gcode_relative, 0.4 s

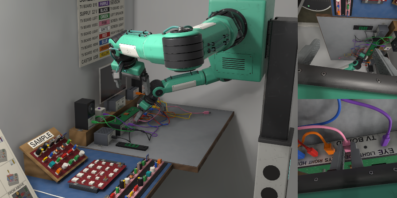R 610 -302 43, 52 -1 -85, 1 100 0, 14. L 375 306 389, 4 -51 -86, 99 -10 10, 110. Base. Camera -226 1705 803, 34 -89 -29, -93 -36 1

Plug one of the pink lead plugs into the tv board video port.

T1 G91 G1 X-5.1 Y0.6 Z-0.4 A0.1 B1.2 C0.0 S28.7
T2 G91 G1 X1.0 Y-0.1 Z-0.3
M100 (base) 0.7 0.0 0.1
